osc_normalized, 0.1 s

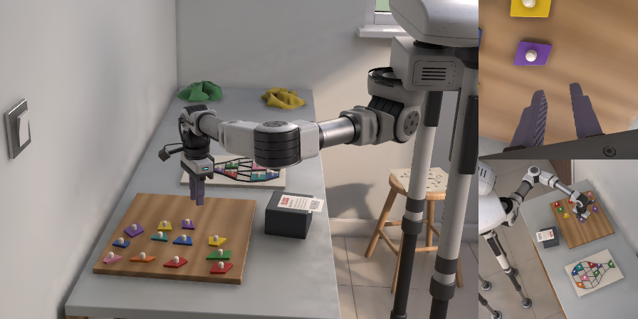R 715 -79 80, -1 0 -100, 47 -88 0, 26. Base. Camera 579 1520 851, 2 -92 -38, -100 -2 2

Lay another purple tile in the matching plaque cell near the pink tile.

[0.036, 0.068, -0.003, 0.000, 0.000, 0.000, 0.52, 0.000, 0.000, 0.000]
